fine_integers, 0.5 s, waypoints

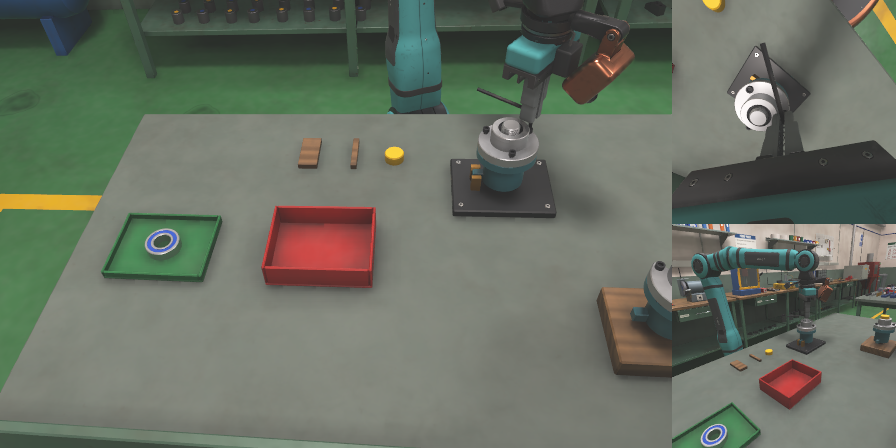R 453 176 137, 1 0 -100, -83 56 0, 4. Camera 1178 55 662, -67 -16 -73, -16 98 -7
45291,17592,13706,-14786,27648,-6,425

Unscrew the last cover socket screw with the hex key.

45696,17578,13710,-28080,13987,45,39
